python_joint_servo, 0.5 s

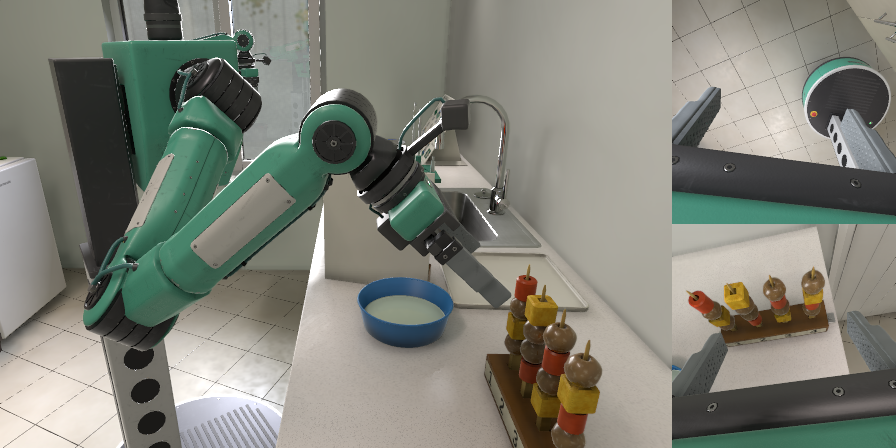R joints 135 147 -84 114 -111 86 -8, 147 -787 1186, 58 -42 -69, -58 -81 0, 110. L joints 133 87 -118 111 98 -103 25, 442 514 1217, 0 0 -100, 0 -100 0, 110. Torso joints 760. Base. Camera -229 -1082 1409, 51 78 -36, 84 -55 -1
right.servo_j([2.358, 2.565, -1.461, 1.996, -1.934, 1.502, -0.132])
right.gripper.move(0.110)
left.servo_j([2.324, 1.513, -2.065, 1.945, 1.706, -1.796, 0.437])
left.gripper.move(0.110)
torso.move(0.760)
base.move(0.000, 0.000, 0.000)

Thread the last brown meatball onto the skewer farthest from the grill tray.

finish()
